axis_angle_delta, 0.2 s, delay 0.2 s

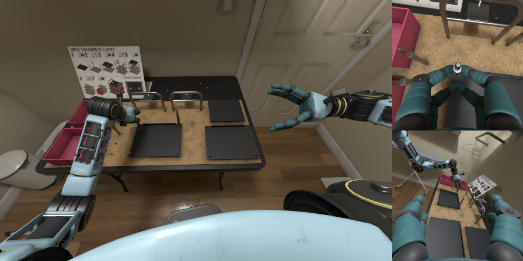R 362 -316 308, 33 93 -16, 90 -25 37, 112, tips 19 -66 131, 19 66 131, -19 66 131, -19 -66 131. L 589 205 118, 55 -4 -84, -5 -100 1, 7, tips 19 11 130, 19 -12 130, -19 -6 130, -19 3 130. Base. Camera 119 -17 601, 57 -11 -82, -19 -98 0

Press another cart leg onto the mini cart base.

right position: 0.3 0.1 -0.1; rotation: -0.39 0.92 -0.03 0.2
left position: 0.2 0.1 0.2; rotation: -0.01 1.00 0.02 1.5; gripper: 0.0; thumb: 0.0 -2.0 -1.0; index: 0.0 3.1 -1.8; middle: 0.0 2.9 -1.9; ring: 0.0 -2.9 -2.1
base: 0.0 0.0 0.0
